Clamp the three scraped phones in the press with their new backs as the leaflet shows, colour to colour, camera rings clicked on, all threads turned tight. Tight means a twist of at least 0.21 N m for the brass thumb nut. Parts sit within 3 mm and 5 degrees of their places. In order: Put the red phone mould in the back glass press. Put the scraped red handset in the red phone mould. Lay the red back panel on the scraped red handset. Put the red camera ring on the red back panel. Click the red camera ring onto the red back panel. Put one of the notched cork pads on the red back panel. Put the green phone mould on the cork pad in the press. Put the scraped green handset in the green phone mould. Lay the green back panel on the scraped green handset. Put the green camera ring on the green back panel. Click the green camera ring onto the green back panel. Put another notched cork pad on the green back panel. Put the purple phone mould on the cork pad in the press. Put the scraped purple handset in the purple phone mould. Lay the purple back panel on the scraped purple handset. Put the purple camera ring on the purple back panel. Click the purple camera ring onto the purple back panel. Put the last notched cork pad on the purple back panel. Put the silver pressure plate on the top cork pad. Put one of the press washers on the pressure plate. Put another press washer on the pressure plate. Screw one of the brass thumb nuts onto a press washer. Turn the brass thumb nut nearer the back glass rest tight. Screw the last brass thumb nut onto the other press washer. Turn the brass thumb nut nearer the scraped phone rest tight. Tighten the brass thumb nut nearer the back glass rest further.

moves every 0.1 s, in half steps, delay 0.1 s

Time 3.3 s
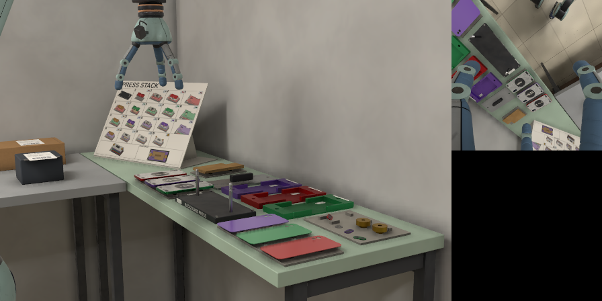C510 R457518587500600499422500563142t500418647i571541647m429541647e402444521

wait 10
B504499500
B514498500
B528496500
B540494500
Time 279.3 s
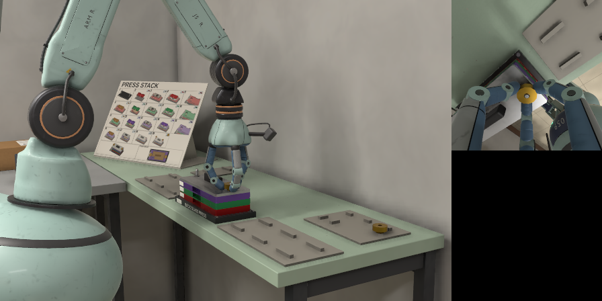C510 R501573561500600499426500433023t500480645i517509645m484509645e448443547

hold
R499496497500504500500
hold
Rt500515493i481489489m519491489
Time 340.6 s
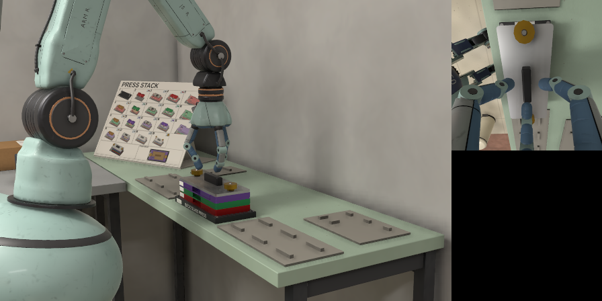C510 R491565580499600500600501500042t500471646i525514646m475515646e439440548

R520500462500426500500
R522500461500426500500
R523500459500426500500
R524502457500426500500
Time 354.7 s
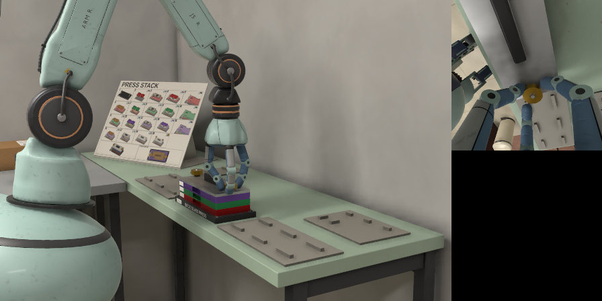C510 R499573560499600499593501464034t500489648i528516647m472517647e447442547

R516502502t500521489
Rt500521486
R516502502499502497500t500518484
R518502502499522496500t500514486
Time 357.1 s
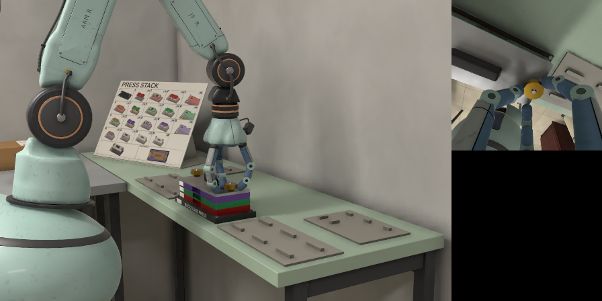C510 R498573561498600500538501408035t500490647i529516647m472517647e447442547

R523502500499510496500
hold
hold
Rt500501497i500500501
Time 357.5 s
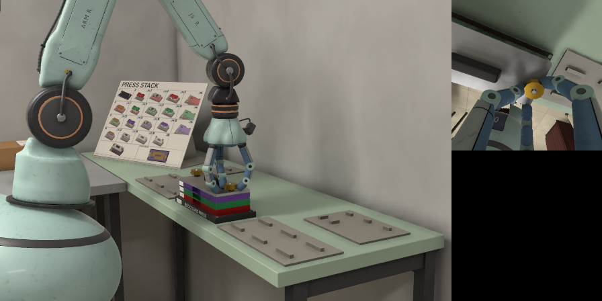C510 R498573561498600500534500406035t500491647i529517647m472517647e447442547

Rt500487497i500499500
Ri500500499
Rt500488495i500500499
R501500498t500487495
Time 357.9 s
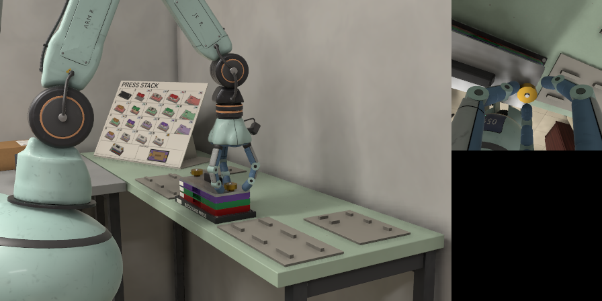C510 R501573561499600500534500406043t500478645i529516647m472517647e448443547

Rt500486500
Rt500495504
Rt500501505
Rt500504503
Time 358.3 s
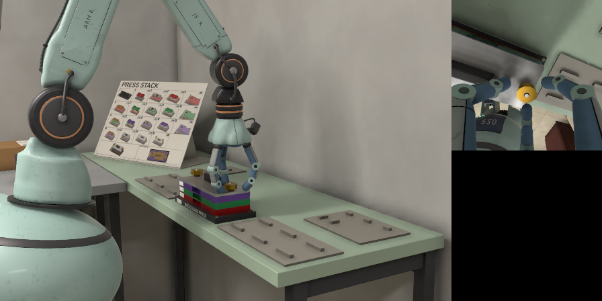C510 R501573560500600500533500406052t500465644i529516646m472517647e448443547

Rt500503501
hold
hold
R499480504
R497462509500494500500
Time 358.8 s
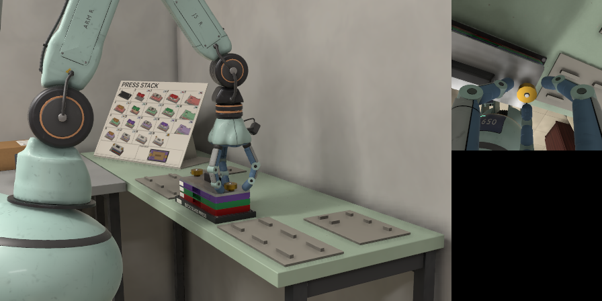C510 R501573560500600500533500406049t500470647i529516646m472517647e448443547

R489464519500476500500
R483476530500458500500
R480486538500442500500
R478496543500434500500
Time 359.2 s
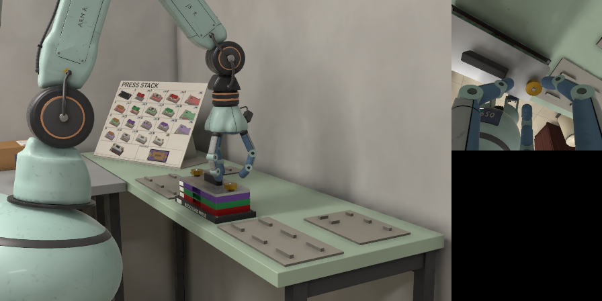C510 R499566565500600500549499413049t500470647i529516646m472517647e441440546

R478500543500430500500
R479500541499430502500
R478500539501428503500
R478500539502428501500
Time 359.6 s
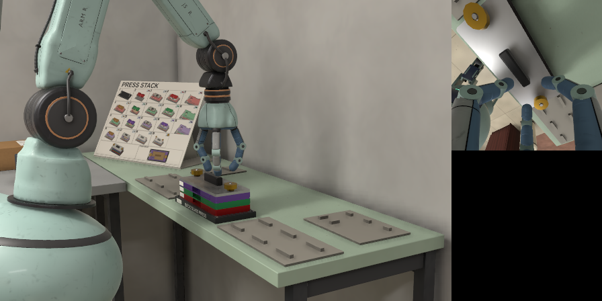C510 R494565574500600499586499449049t500470647i529516646m472517647e440440547

R480500538502430501500
R480500538500430500500
R480500538500430500500
R478500539501430503500
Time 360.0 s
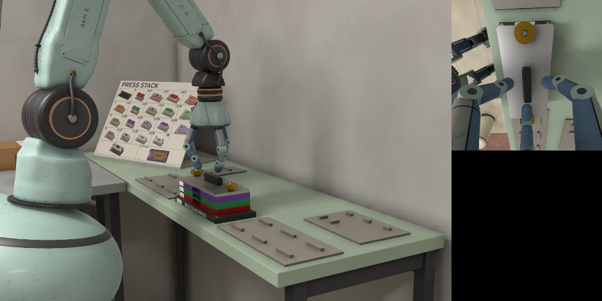C510 R490565581500600500600500494049t500470647i529516646m472517647e439440548

R478500539501428503500
R479500541500428500500
R478502543500430500500
R476502543502434501500
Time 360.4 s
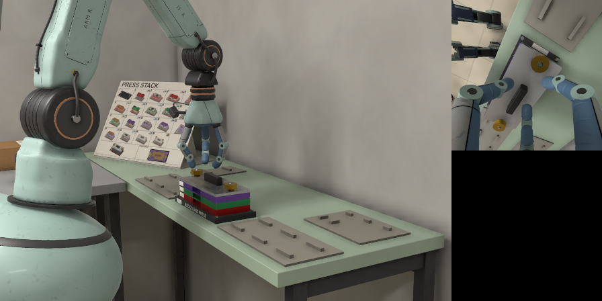C510 R485565591500600499585501553049t500470647i529516646m472517647e439441550

R481506536502448501500
R487508525500466500500
R493508513500482500500
R496504505502492501500
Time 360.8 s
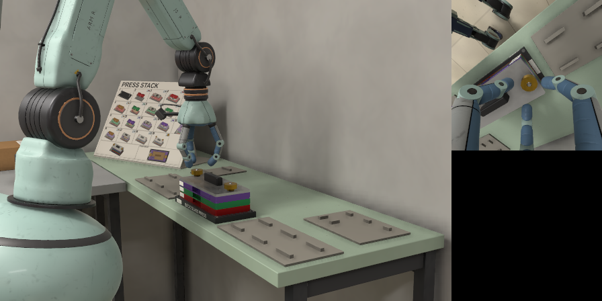C510 R481566599500600499558501581049t500470647i529516646m472517647e440442553

hold
hold
hold
R501512498
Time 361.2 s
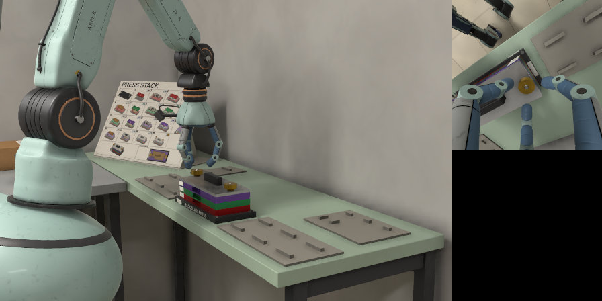C510 R480567599500600500555500584049t500470647i529516646m472517647e440442553

R501526498
R502528501498500499500
R502524501
R500514500
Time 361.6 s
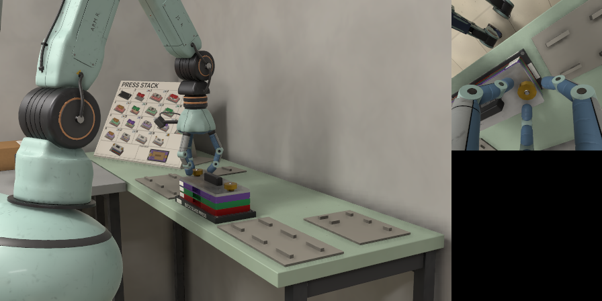C510 R480572599500600499555501584049t500470647i529516646m472517647e442443556

hold
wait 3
Rt500506500
Rt500517501
Rt500518500
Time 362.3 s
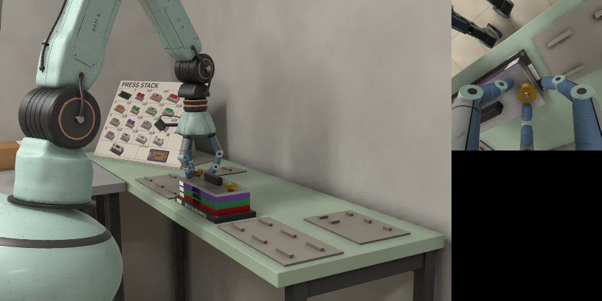C510 R480573599500600499555501584049t500470647i529516646m472517647e443444557

Rt500514499
Rt500519496
Rt500523493
Rt500525491
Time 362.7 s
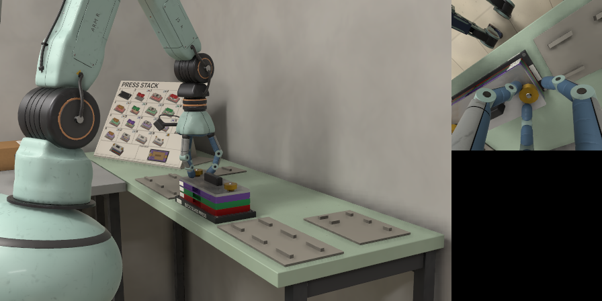C510 R480573598499600499555501584039t500484649i529516646m472517647e443444557

Rt500528486
Rt500528482
Rt500525482
Rt500521483
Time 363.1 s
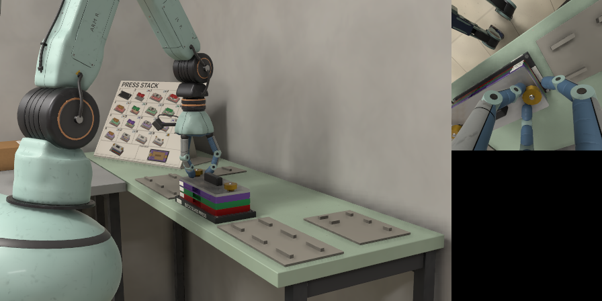C510 R479573597499600498555502583035t500490649i529516646m472517647e443444556

Rt500518484
Rt500518483
R510498514503502499500t500519485
R509498512503520499500t500521487
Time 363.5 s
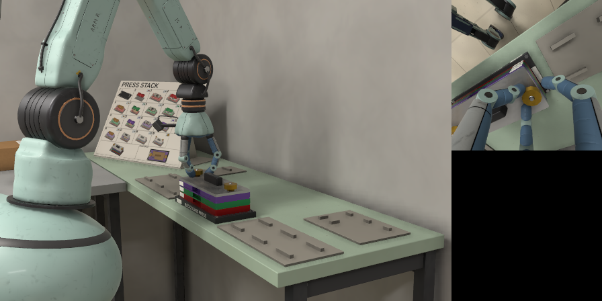C510 R479573597499600498555502583035t500489645i529516646m472515646e443444557

R509498512503544499500t500523489
R509498512503554499500t500522492
R509498512503552499500t500520494
R510498514503534499500t500520494
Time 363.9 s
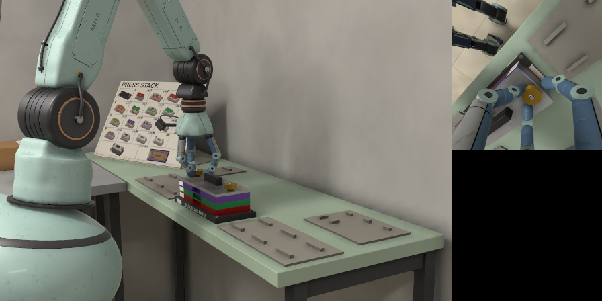C510 R479573597500600499575501566035t500490646i529516646m473517646e443444557

Rt500520492
R509502516503504499500t500519490
Rt500518487
Rt500516485
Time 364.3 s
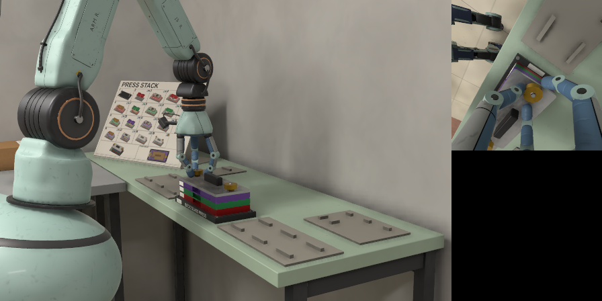C510 R479572597499600499584502554035t500490649i529516646m472517647e443444556

R510502514501520498500t500512486
R510500514501546498500t500514485
R508498513503556497500t500516487
R507498511503554497500t500519490
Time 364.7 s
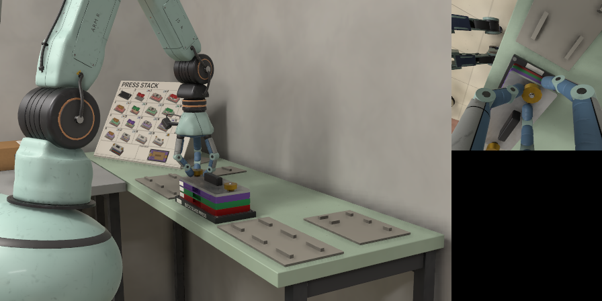C510 R479573597499600498589502545036t500488645i529516646m473517646e443444557

R507498511503534499500t500522493
R509498512502516501500m493496501
Rt500520491m495499501
hold
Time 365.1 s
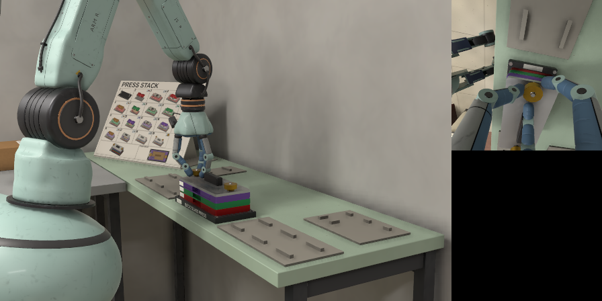C510 R479573597499600498599501516033t500490646i529516646m476516646e443444557

R512502513
R512502513503522497500
R512502513503546497500
R512502513503556499500
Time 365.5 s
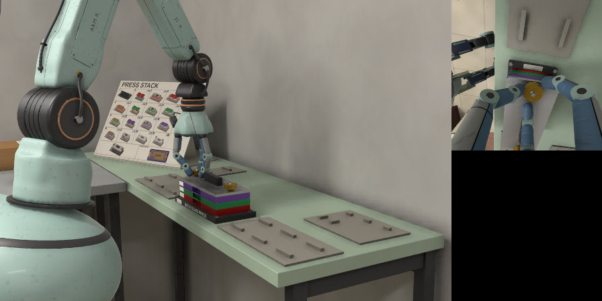C510 R479573597499600498600501510034t500490647i529516646m475517646e443444556

R514502514504554499500
R515502516505536498500
R515500516503516497500
hold
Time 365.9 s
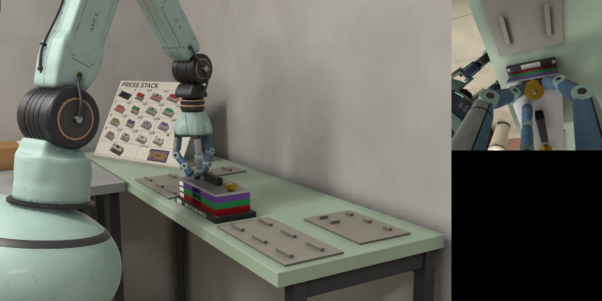C510 R478573597499600498597501475035t500491646i530517646m472517647e443444556

hold
hold
hold
R518500515503504497500
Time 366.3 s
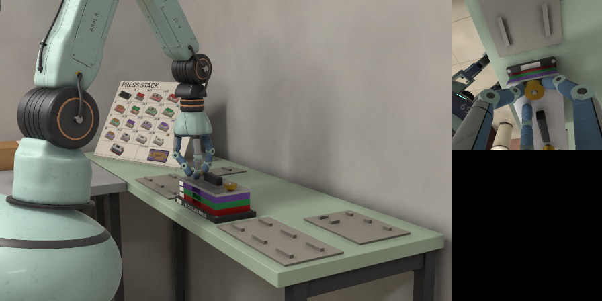C510 R478573597499600498597501474035t500491646i530517646m472517647e443444556

R518500515503518497500
R518500515503532497500
R518500515503538497500
R520500516501534496500
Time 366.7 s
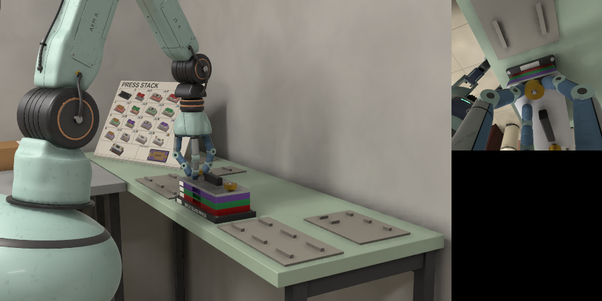C510 R478573597499600498594501466035t500491646i530517646m472517647e443444556

R520500516501520496500
R520500516503508497500
hold
hold
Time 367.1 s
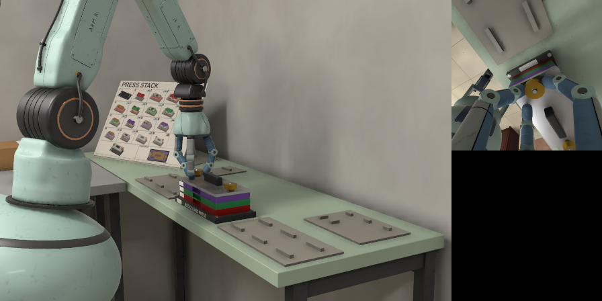C510 R477573597499600498586500449035t500492646i531517646m472517647e442444556

hold
R522500514t500500496i500499500
Rt500489495i500499500
Rt500489495
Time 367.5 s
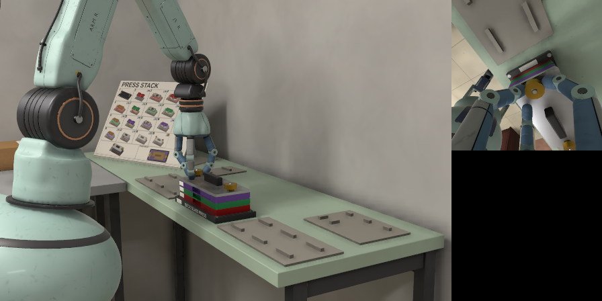C510 R477573597499600498586500449035t500491646i530517646m472517647e442444556

Rt500489494i500501500
Rt500485496
Rt500480501
Rt500493506
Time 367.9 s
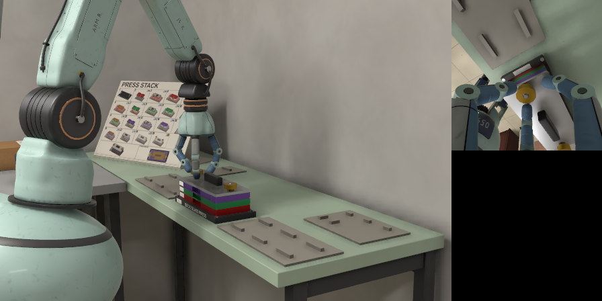C510 R480573599500600499586500449047t500473640i530516646m472517647e443444557

Rt500503506
Rt500508504
hold
hold
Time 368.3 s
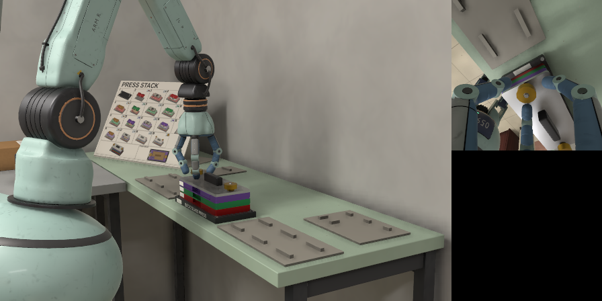C510 R480573599500600500586500448051t500467646i530517646m472517647e443444557

hold
hold
R500488500
R500474500
R500458500
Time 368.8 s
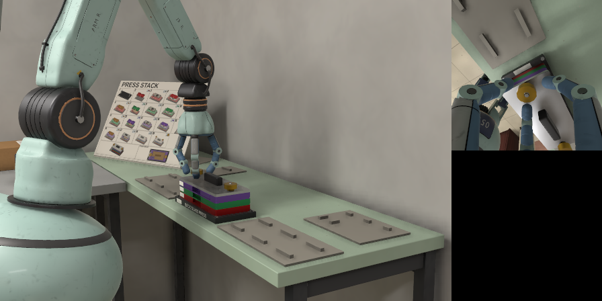C510 R480572599500600499586500448049t500470646i530517646m472517647e443444556

R500446500
R500434500
R498430499
R500440500
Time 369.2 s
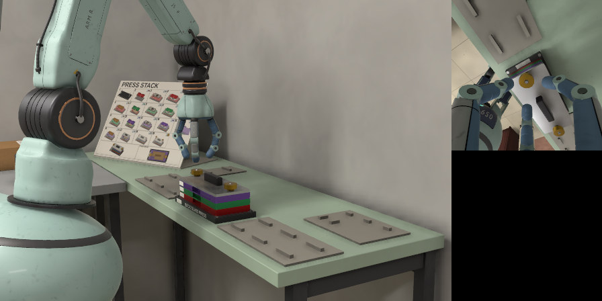C510 R480561599500600500586500448049t500470646i530517646m472517647e437440550

R500454500
R500474500
hold
hold
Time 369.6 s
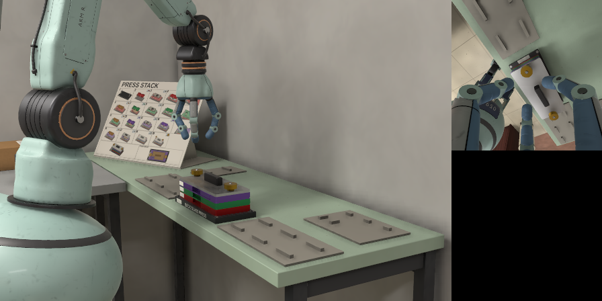C510 R480550599500600500586500448049t500470646i530517646m472517647e433439545

hold
hold
hold
hold
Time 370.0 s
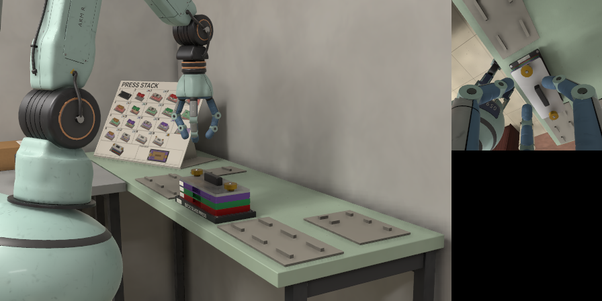C510 R480550599500600499586500448049t500470646i530517646m472517647e433439545

hold
hold
hold
hold
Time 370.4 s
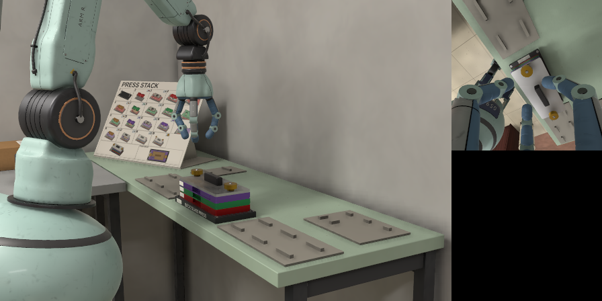C510 R480550599500600499586500448049t500470646i530517646m472517647e433439545

done
